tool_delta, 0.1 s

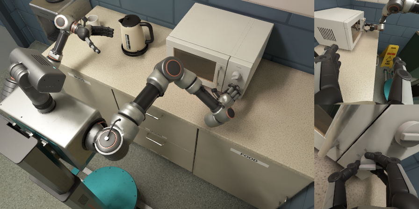R 315 1062 819, 51 15 85, 60 -77 -22, 32, tips 0 -21 144, 23 5 140, 0 28 147, -23 15 145. L -339 871 1025, 88 33 -34, -35 -1 -94, 126, tips 0 76 145, 23 -74 147, 0 -74 147, -23 -74 147. Base. Camera 1107, -6 82 57, 100 7 0

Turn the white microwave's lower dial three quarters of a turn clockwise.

R500503500500499553485t500540475i500499500m500466488r500482491 L500501500 B500500500
